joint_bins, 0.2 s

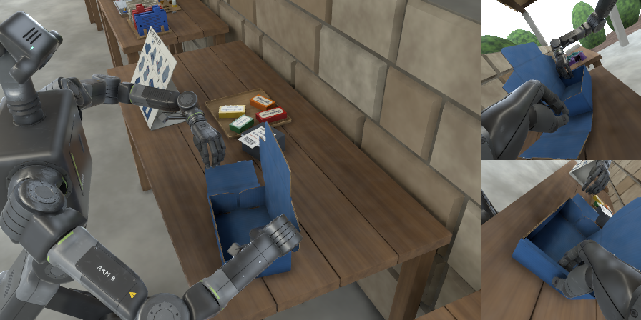R joints 54 41 -54 82 95 -78 -67, 475 -181 61, 0 0 -100, -10 99 0, 4, tips 15 35 124, 21 55 125, 4 54 124, -12 52 122, -27 52 109. L joints 28 64 -40 105 129 -49 -68, 396 189 115, 3 -51 -86, -30 81 -50, 2, tips 15 -40 125, 21 -52 126, 4 -62 125, -13 -59 122, -28 -63 109. Torso joints 295. Base. Camera 322 -920 973, 13 78 -61, 98 -20 -6

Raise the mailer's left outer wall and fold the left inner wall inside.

128 128 128 128 128 128 128 1 128 128 128 128 128 128 128 128 128 128 128 128 128 128 128 120 138 138 120 133 143 122 0 128 128 128 128 128 128 128 131 128 128 131 128 128 132 128 128 128 128 128
